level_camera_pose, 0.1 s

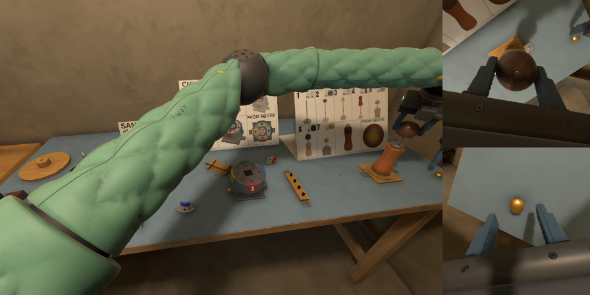R 789 454 498, 0 100 0, -80 1 60, 55. L 587 310 519, 21 94 28, 80 0 -60, 53. Base. Head 12 36. Camera 1354, -1 59 81, 100 1 0
R697613375500600500420501560055 L647577380521594528580500440053 B500500500 E500500

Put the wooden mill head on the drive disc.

L647579380521594528580500440043
